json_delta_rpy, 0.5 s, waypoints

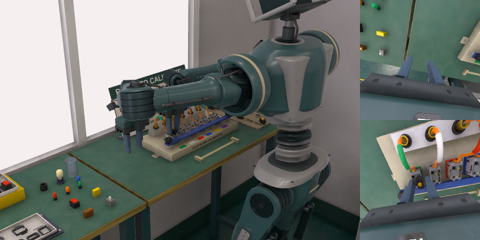R 438 97 77, 1 0 -100, 0 -100 0, 29. L 365 358 126, 0 0 -100, 2 -100 0, 40. Base. Camera -692 1211 849, 64 -65 -42, -71 -70 0

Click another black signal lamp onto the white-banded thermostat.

{"right": {"position": {"x": 3.2, "y": -44.6, "z": 62.2}, "rotation": {"roll": -0.1, "pitch": 0.4, "yaw": -0.5}, "grip": 0.29}, "left": {"position": {"x": -0.2, "y": 0.0, "z": 0.1}, "rotation": {"roll": -0.1, "pitch": 0.0, "yaw": -0.1}}}
